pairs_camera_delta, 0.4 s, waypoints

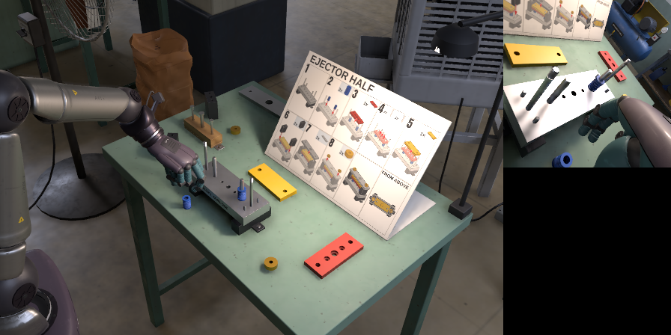R -157 36 1268, 3 78 63, 95 17 -26, 38, tips 15 20 124, 24 73 125, 6 74 126, -10 40 66, -21 39 60. Base. Camera 918, 0 -77 -64

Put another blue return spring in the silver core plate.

position x=-1 y=+17 z=+13 rotation rx=+0.1 ry=+0.1 rz=+0.3 thumb thumb_x=+0 thumb_y=+0 thumb_z=+0 middle middle_x=+0 middle_y=+0 middle_z=+0 ring ring_x=+0 ring_y=+0 ring_z=+0 little little_x=+0 little_y=+0 little_z=+0
